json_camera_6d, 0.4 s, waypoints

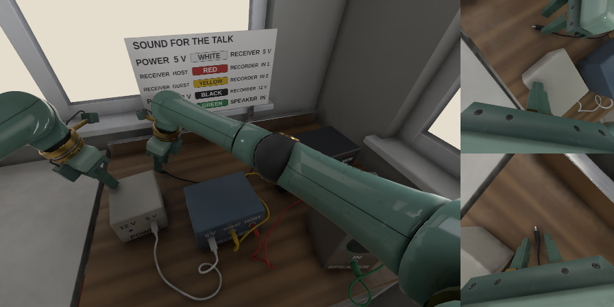R -210 31 646, -31 68 66, 27 -60 75, 29. L -284 71 508, 28 63 73, 87 16 -47, 0. Base. Head -28 41. Camera 1269, 0 -75 -66
{"right": {"position": [-0.210, 0.031, 0.646], "rotation": [-0.910, -0.416, -0.005, 0.272, -0.604, 0.749], "gripper": 0.029}, "left": {"position": [-0.284, 0.071, 0.508], "rotation": [0.406, -0.762, 0.505, 0.871, 0.155, -0.466], "gripper": 0.000}, "base": [0.000, 0.000, 0.000], "head": [-0.495, 0.720]}

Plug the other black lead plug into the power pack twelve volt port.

{"right": {"position": [-0.207, 0.041, 0.651], "rotation": [-0.896, -0.444, 0.017, 0.309, -0.594, 0.743], "gripper": 0.025}, "left": {"position": [-0.284, 0.070, 0.508], "rotation": [0.406, -0.761, 0.505, 0.871, 0.155, -0.466], "gripper": 0.000}, "base": [0.000, 0.000, 0.000], "head": [-0.495, 0.720]}
